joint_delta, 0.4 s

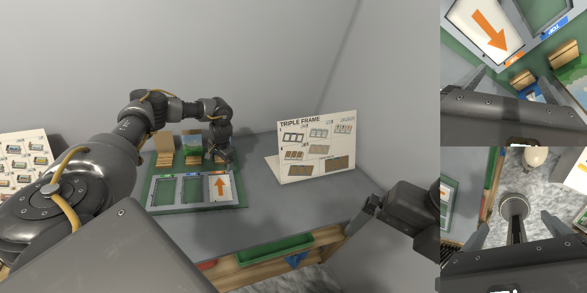R joints 148 5 -126 125 -35 33 -152, 379 -73 409, 0 0 -100, 0 -100 0, 110. L joints 78 50 -94 78 -73 -15 114, 565 465 110, 12 13 -98, 6 99 14, 110. Torso joints 878. Head 42 41. Camera 113 57 732, 56 50 -66, 67 -74 0

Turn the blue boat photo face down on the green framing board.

L562502451526496491105500
